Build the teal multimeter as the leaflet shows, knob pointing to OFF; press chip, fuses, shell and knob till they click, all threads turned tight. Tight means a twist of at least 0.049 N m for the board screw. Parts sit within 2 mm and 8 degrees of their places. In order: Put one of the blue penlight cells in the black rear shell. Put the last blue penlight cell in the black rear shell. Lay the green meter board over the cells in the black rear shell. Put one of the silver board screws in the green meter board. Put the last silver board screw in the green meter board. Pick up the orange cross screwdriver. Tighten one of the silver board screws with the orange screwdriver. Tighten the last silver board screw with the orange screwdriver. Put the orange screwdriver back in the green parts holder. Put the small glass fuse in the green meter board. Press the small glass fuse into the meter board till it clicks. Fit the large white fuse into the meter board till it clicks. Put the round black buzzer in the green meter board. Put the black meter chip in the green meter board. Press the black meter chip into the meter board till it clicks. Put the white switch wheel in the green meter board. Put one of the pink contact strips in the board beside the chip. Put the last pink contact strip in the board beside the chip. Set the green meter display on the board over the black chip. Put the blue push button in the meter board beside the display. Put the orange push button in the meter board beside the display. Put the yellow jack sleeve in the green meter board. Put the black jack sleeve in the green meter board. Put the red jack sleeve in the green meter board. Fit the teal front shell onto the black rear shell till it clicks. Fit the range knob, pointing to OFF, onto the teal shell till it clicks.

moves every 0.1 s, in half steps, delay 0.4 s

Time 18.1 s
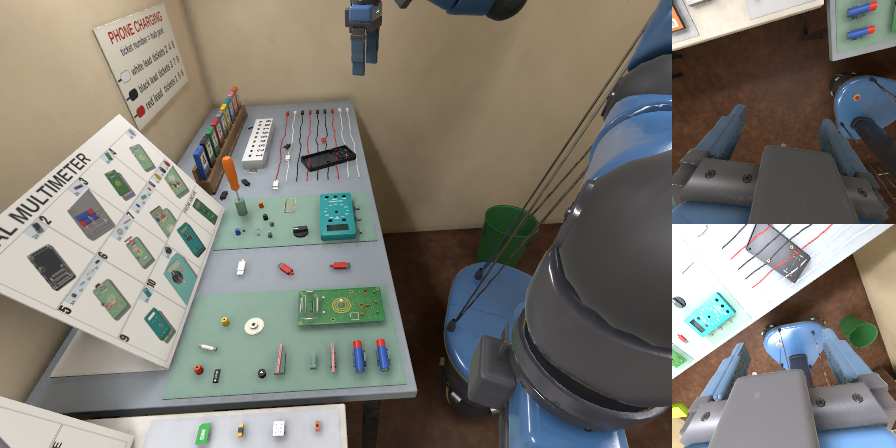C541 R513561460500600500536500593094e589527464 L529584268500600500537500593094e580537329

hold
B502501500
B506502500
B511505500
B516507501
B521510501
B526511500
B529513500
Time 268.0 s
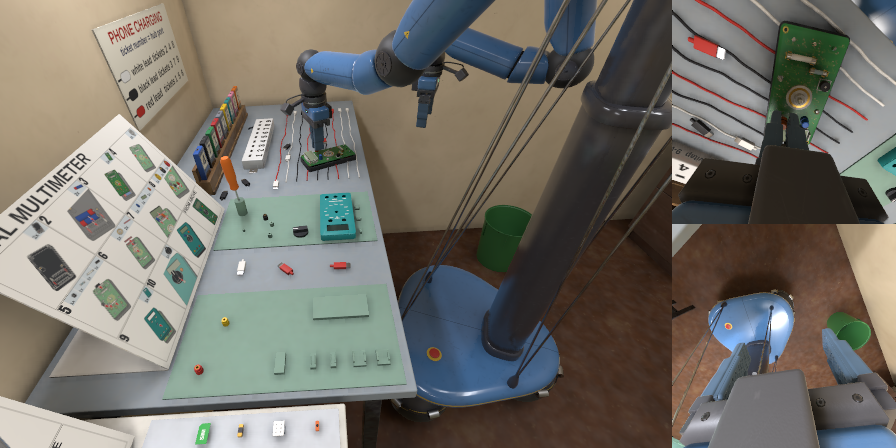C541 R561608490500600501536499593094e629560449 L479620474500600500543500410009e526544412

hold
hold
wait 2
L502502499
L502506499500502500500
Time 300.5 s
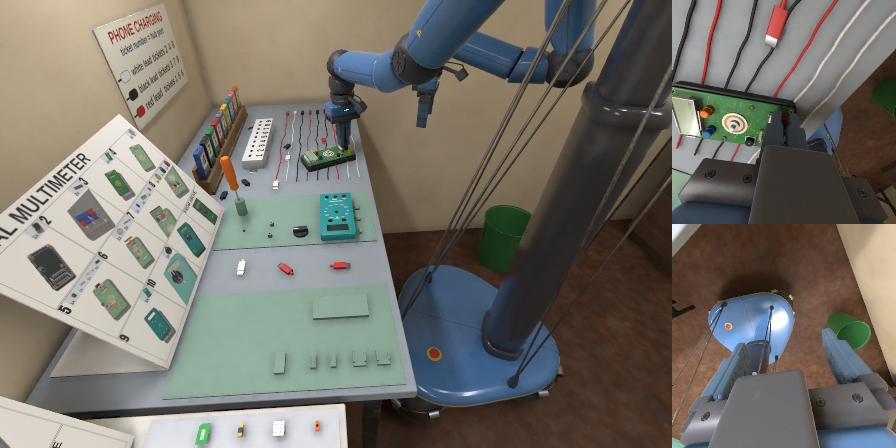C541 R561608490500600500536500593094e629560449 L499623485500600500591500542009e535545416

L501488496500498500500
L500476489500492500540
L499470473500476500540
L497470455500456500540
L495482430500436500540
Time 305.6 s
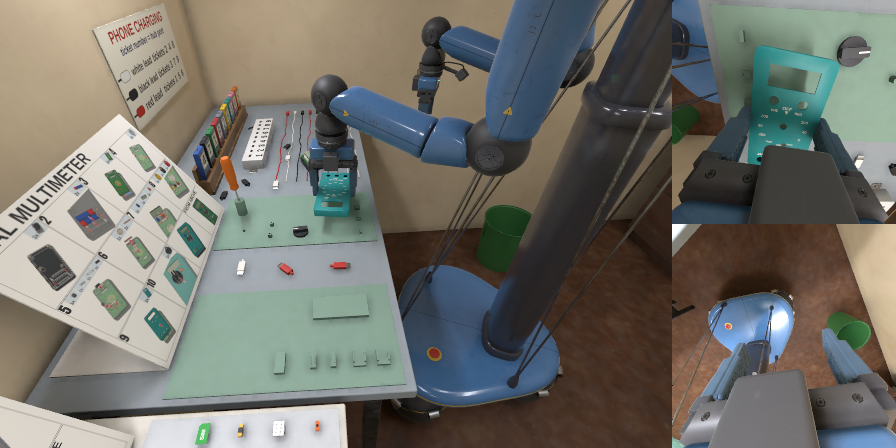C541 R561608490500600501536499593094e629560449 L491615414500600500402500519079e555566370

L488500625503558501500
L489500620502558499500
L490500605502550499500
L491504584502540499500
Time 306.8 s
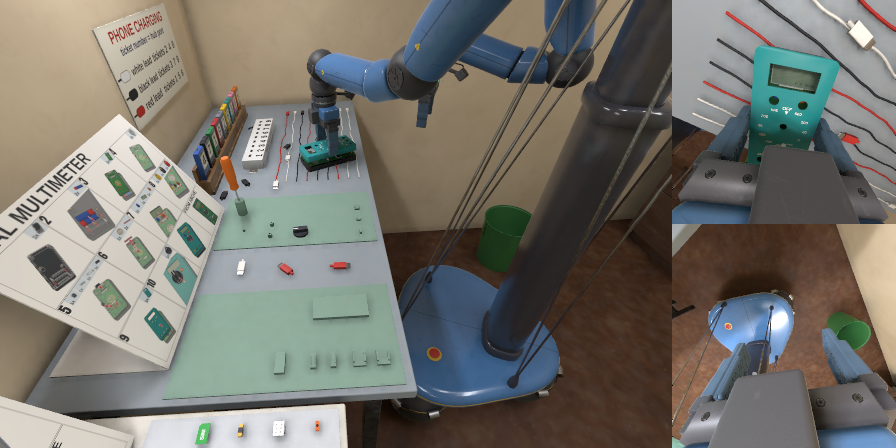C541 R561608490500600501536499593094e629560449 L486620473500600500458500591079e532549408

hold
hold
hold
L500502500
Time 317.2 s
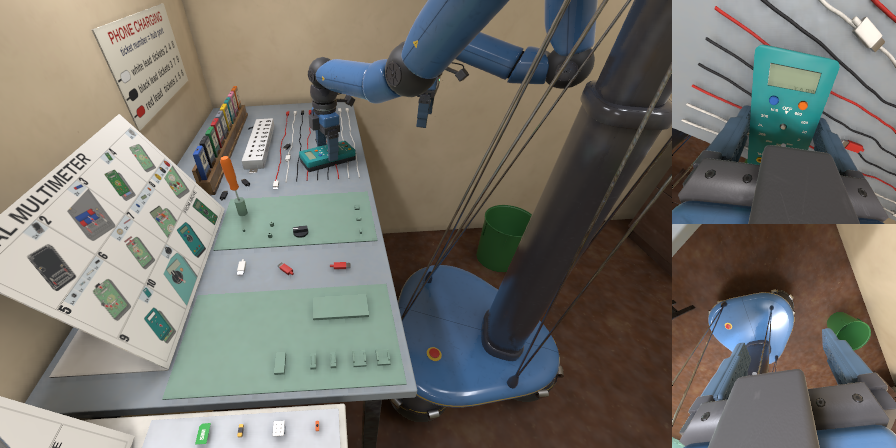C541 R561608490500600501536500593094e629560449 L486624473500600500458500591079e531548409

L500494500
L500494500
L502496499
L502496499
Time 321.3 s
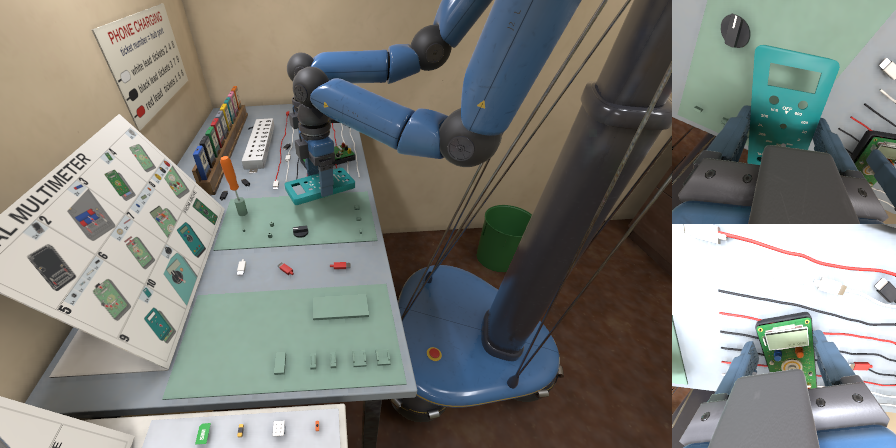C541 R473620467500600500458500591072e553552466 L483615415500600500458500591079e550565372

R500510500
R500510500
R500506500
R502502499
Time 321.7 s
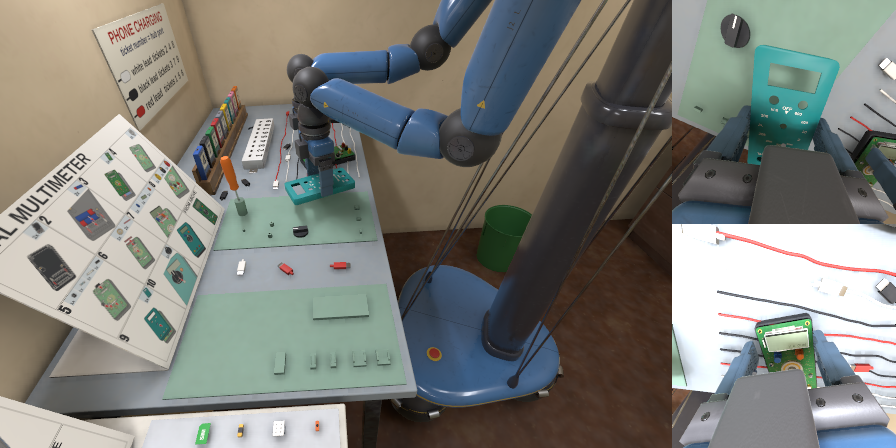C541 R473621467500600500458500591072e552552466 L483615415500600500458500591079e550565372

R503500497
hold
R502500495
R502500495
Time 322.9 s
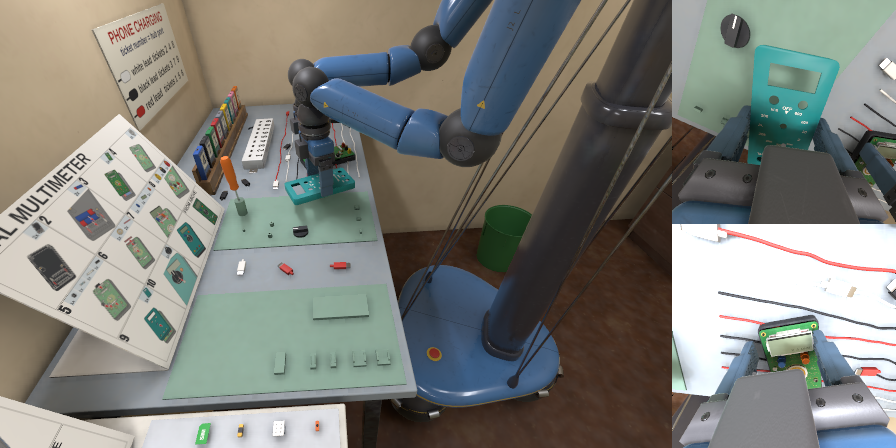C541 R474623465500600500458500591072e553552465 L483615415500600500458500591079e550565372

R550436514500512500522
R577444522500520500500
R601460528499526498500 L503498501
R617480533499530498500 L501498510
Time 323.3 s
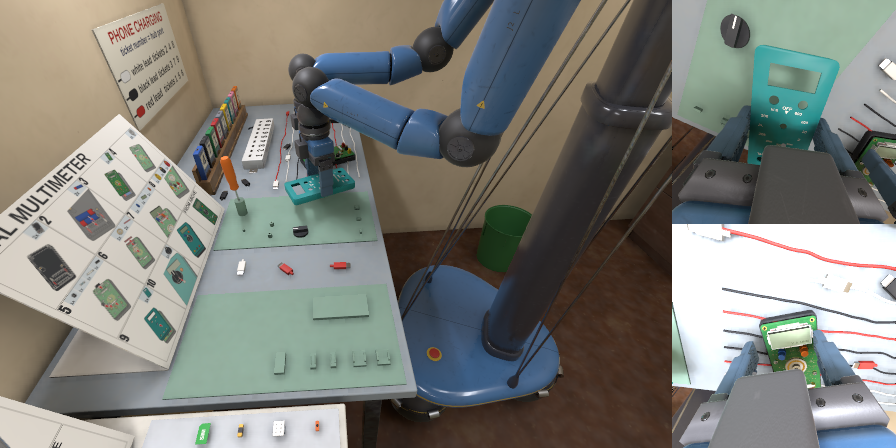C541 R475619465500600500459500591072e554553465 L483615415500600500458500591079e550565372

R625496537499534498500 L501498521
R629502536501534497500 L503500544
R629502536501534497500 L504500566
R630502537500534500500 L503498592
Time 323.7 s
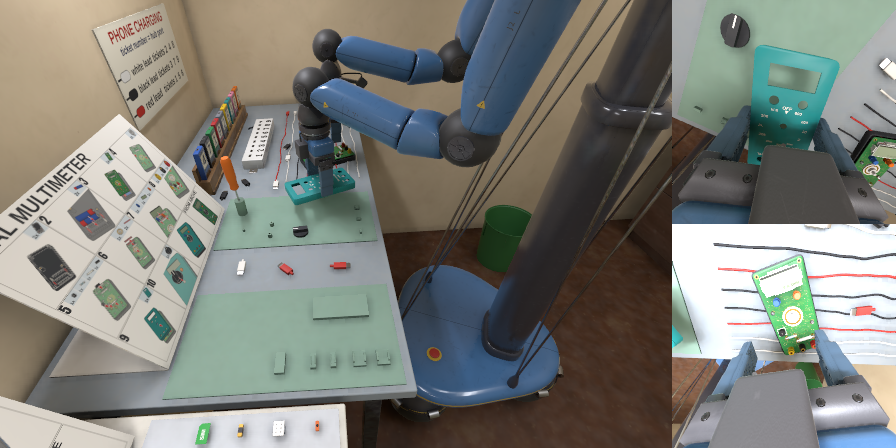C541 R493608471499600500474500597083e569560466 L483615415500600500458500591079e550565372

R630502537500534500500 L505498613
R630502537501534497500 L507498623
R623500536501534497500 L507498623
R608500530499530498500 L505498619
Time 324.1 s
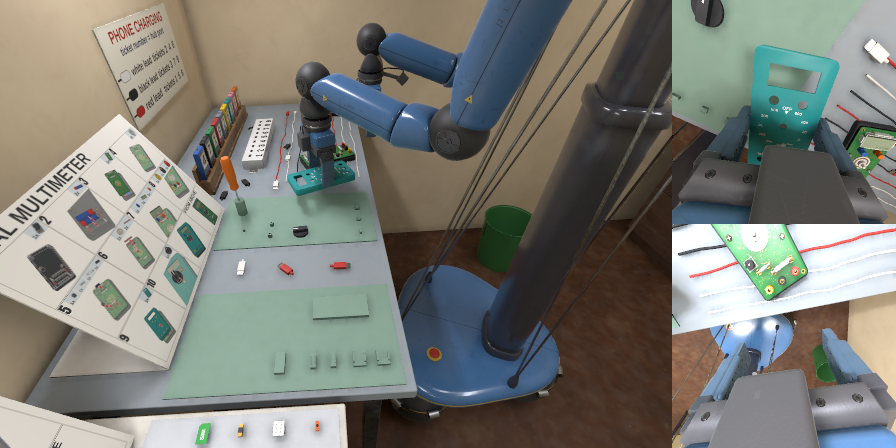C541 R525607480499600500503500600094e602566465 L484615430500600500458500591079e545563379

R591502525499524498500 L505498611
R564502518502516499500 L504500590
R537500510502510499500 L502504567
R518500504 L501518540
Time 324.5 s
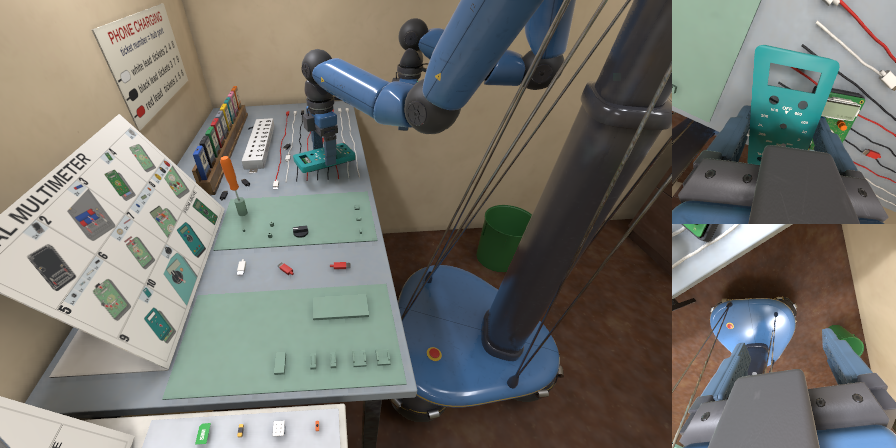C541 R548607487500600500525500597094e619564459 L485615453500600499458501591079e538559391

L500530517
L499532504
L500526500
L502516499
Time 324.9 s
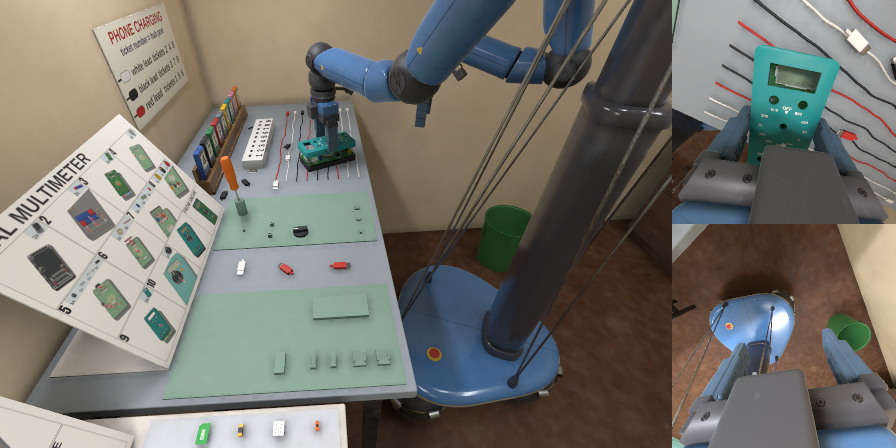C541 R560607490500600500535500594094e628561449 L486616471500600500458500591079e532550406

L500504500
hold
hold
hold
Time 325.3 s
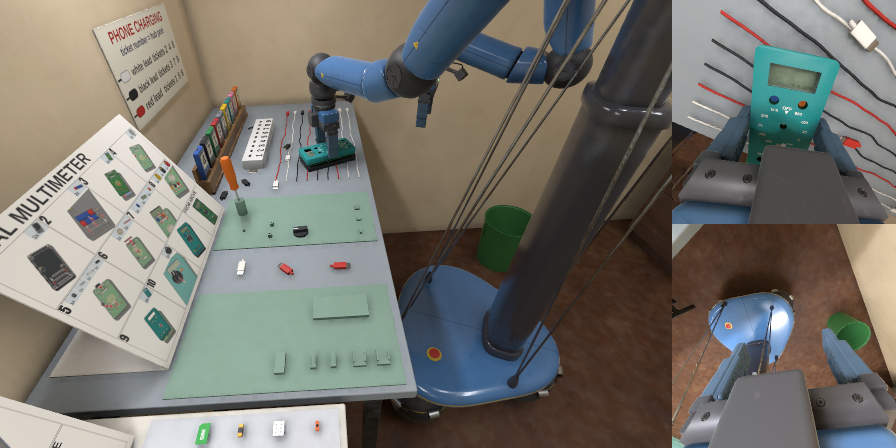C541 R561608490500600500535500594094e628561449 L486622473500600500458500591079e531548409

hold
L502500499
L502502499
L500506500
L500506500
L500504500
L500506500
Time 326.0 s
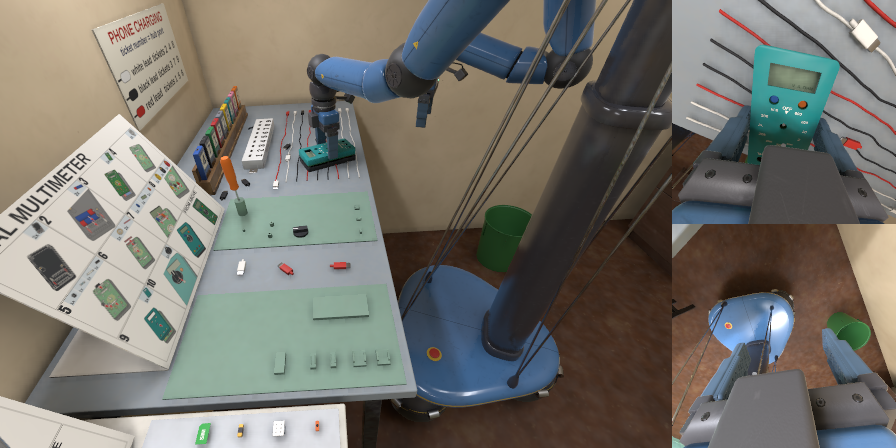C541 R561608490500600500535500594094e628561449 L486623473500600500458500591079e531548409

hold
hold
hold
hold
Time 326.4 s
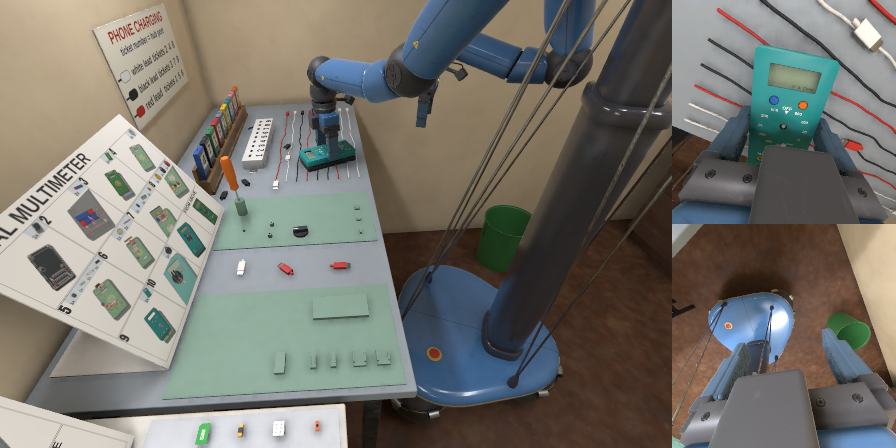C541 R561608490500600500535500594094e628561449 L486624473500600500458500591079e531548409

L500504500
L500508500
L500512500
L500516500
L499520498
L499524498
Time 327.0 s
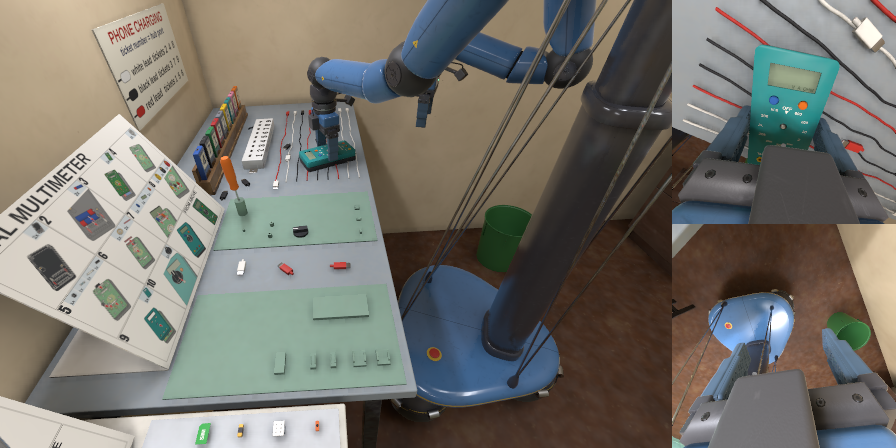C541 R561608490500600500535500594094e628561449 L486624473500600500458500591079e531548409

hold
L500524500
hold
hold
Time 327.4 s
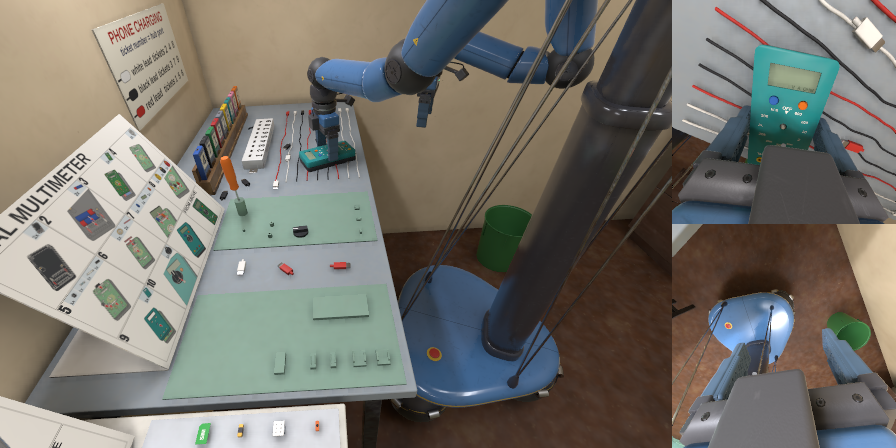C541 R561607490500600500535500594094e628560449 L486624473500600500458500591079e530547410

L499512498
L499502498500500500515
L500500500
hold
hold
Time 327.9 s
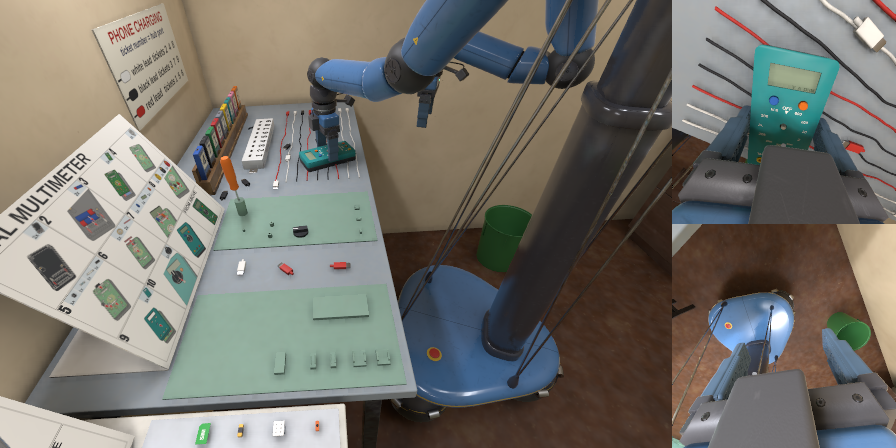C541 R561607489500600500535500594094e628561449 L486625473500600500458500591079e530547410

hold
R500500500
hold
L500500500
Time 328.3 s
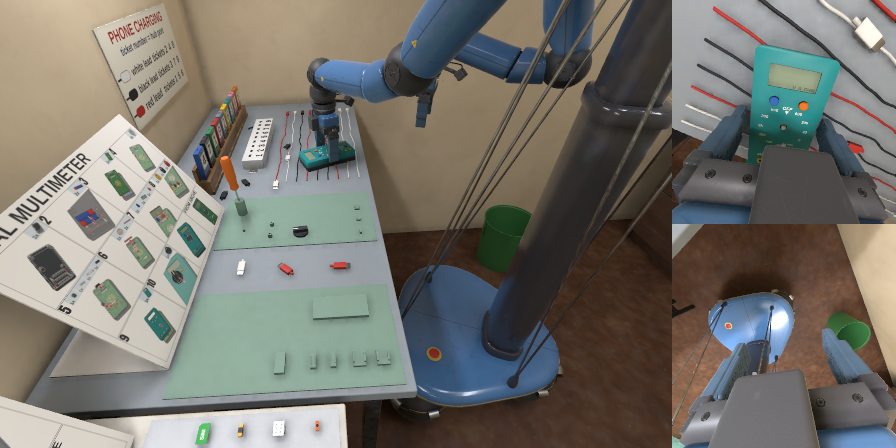C541 R560608490500600500535500594094e628561449 L486625473500600500458500591094e531548409

hold
hold
L501488496
L498476488500502500460
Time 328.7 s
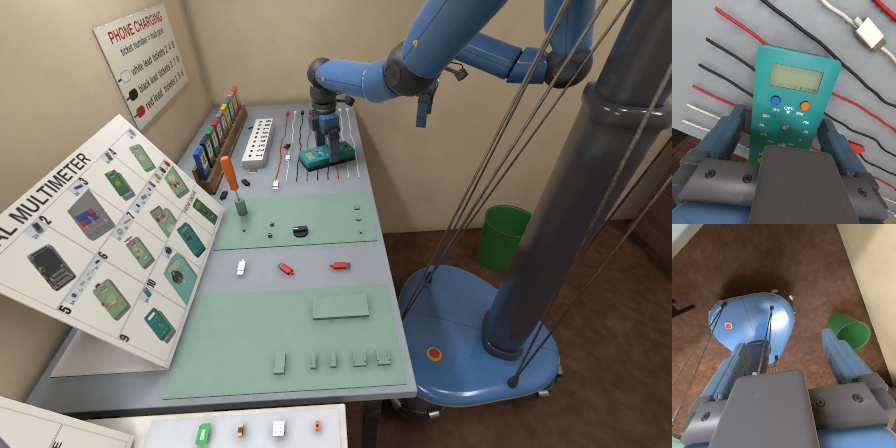C541 R561608490500600500535500594094e628561449 L486625473500600500458500591094e531548409

L493466468500504500460
L492462446500504500460
L487474420500506500460
L483490398500510500460
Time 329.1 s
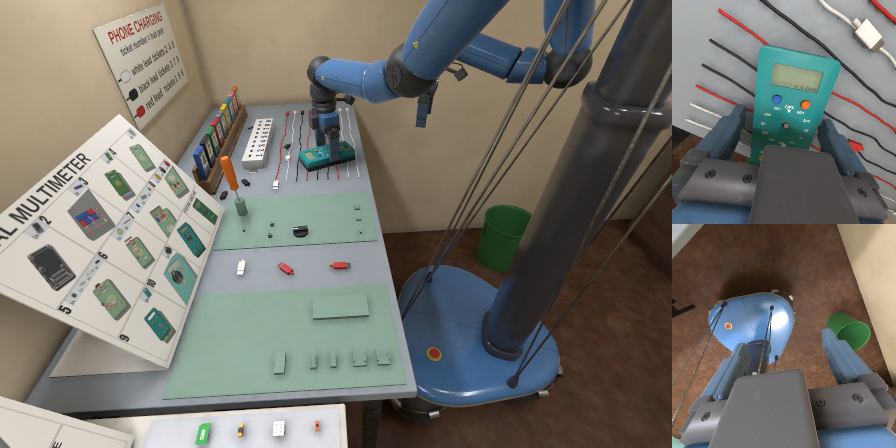C541 R560608490500600500535500594094e628561449 L486622472500600500459500591094e531549408

L481498384500512500465
L481500378500512500500
L479502374498512501500
L479502374497512499500
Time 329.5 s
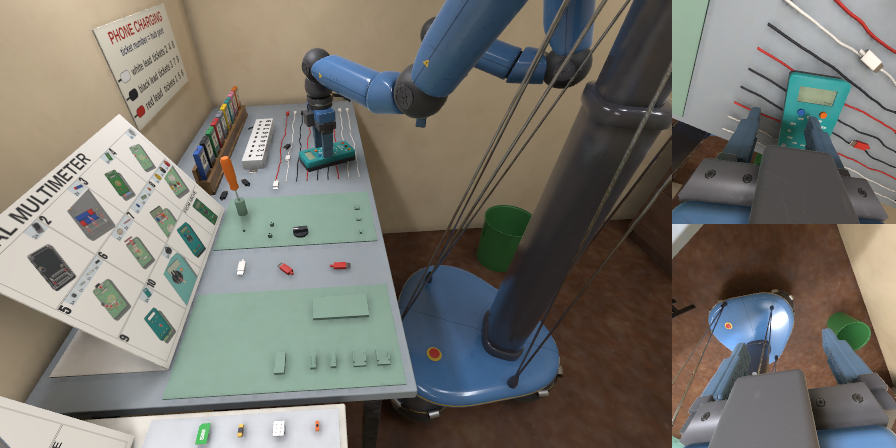C541 R560608490500600500535500594094e628561449 L483616458500600500463500593051e534554399

L479502374497512499500
L480502376498510501500
L480500376498510501500
L479502380498512501500
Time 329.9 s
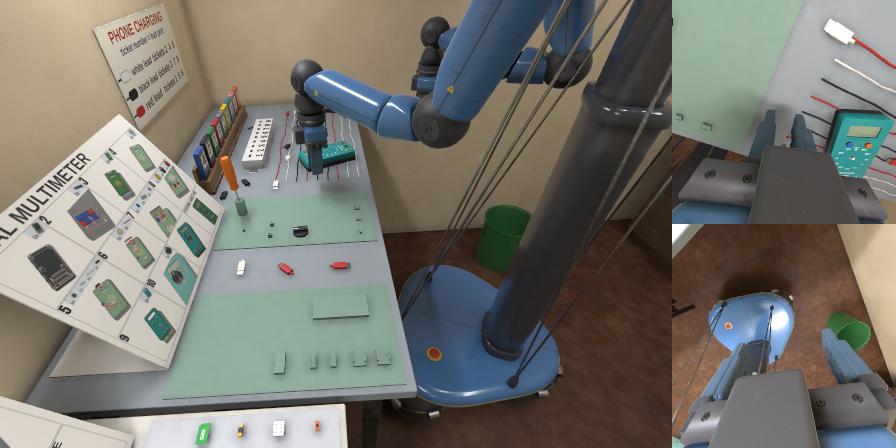C541 R560608490500600500535500594094e628561449 L479616431500600501471499596023e541561383

L483514398498510501500
L487526420498508501500
L490530446
L495528468500502500500
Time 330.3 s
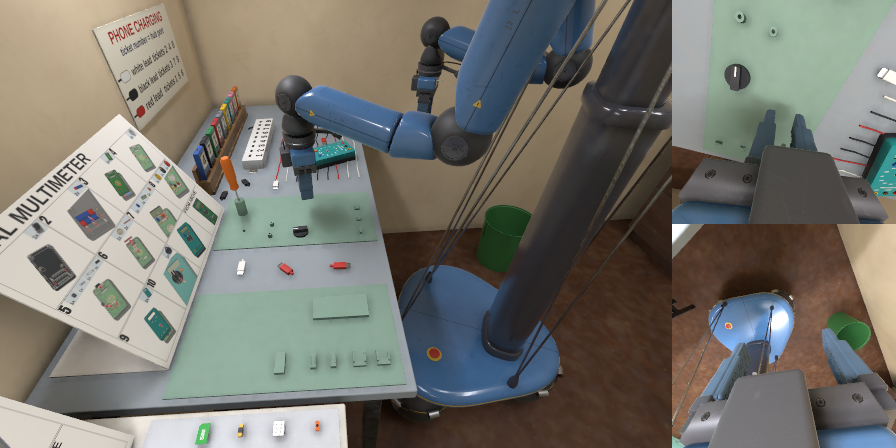C541 R560608490500600500535500594094e628561449 L474616404500600501479499598023e547564372

L497516486
hold
L500498500498500501500
L500498500
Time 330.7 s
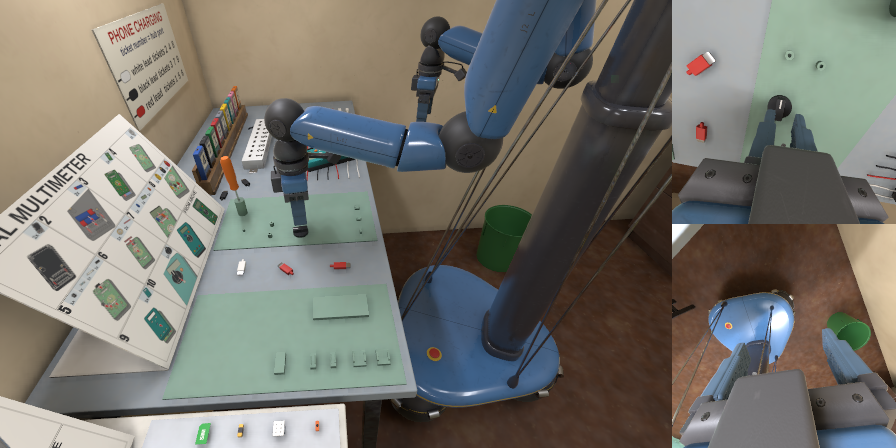C541 R560608490500600500535500594094e628561449 L472622388500600501485499599023e549565368

L500500500
L500504500
L499508498
L499516498
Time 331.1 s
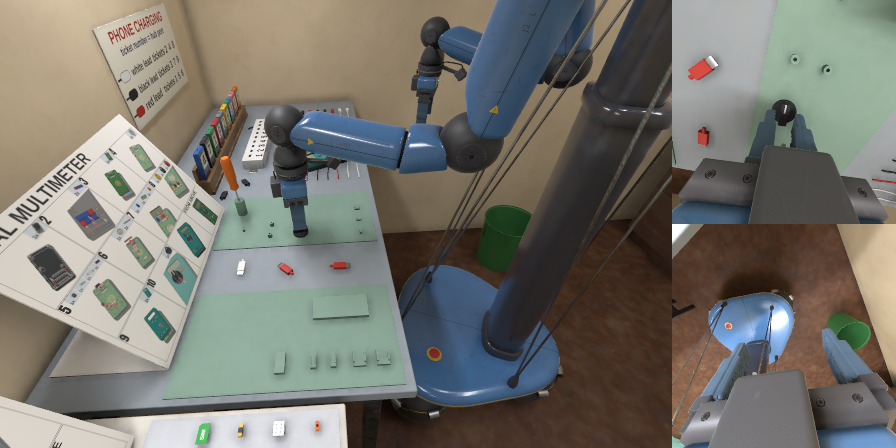C541 R561608490500600500535500594094e628561449 L472623388500600500485500599023e549565368

L500520500
L500516500
L500510500
hold
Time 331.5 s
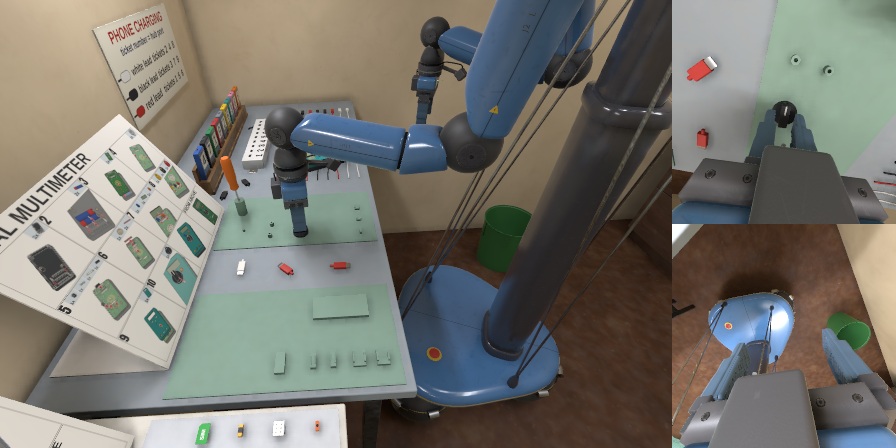C541 R560608490500600500535500594094e628561449 L472624388500600500485500599023e549565368

hold
L500500500500500500484
hold
hold
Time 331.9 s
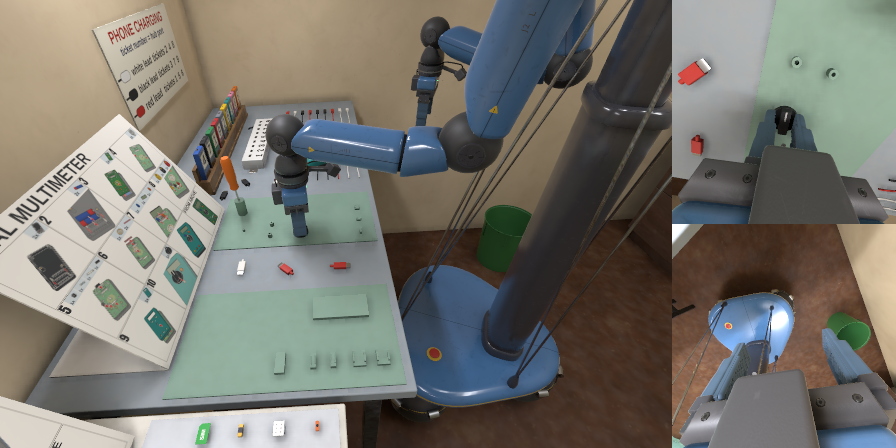C541 R560608490500600500535500594094e628561449 L472627388500600500485500599023e549565368

hold
hold
hold
hold
hold
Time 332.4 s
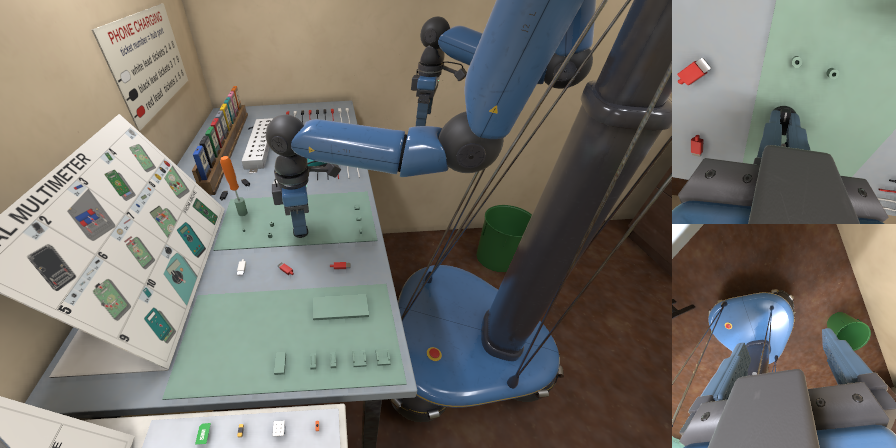C541 R560608490500600500535500594094e628561449 L472627388500600500485500599011e549565368

L501488504
L501474510
L505456528500498500500
L509442550500496500500
L512450578500492500500
L516470600499490498500
L519486614501490497500
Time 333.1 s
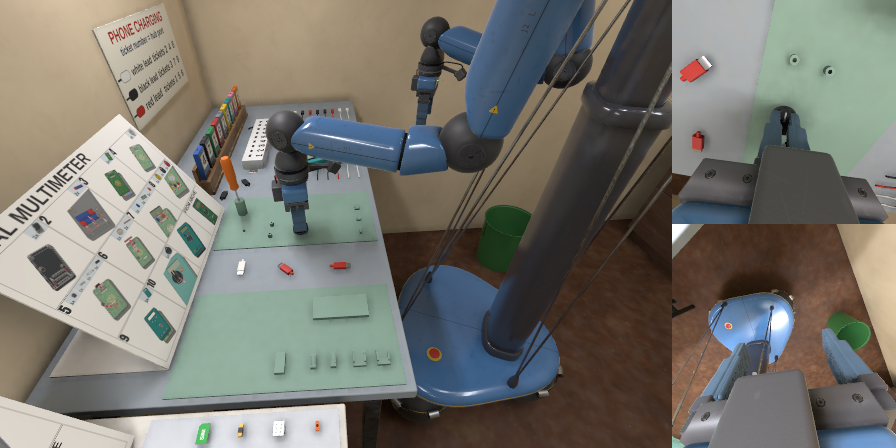C541 R560608490500600500535500594094e628561449 L472625389500600500485500599011e549565368

L519496622502488499500
L521500626502488499500
L521500626502488499500
L521500626502488499500
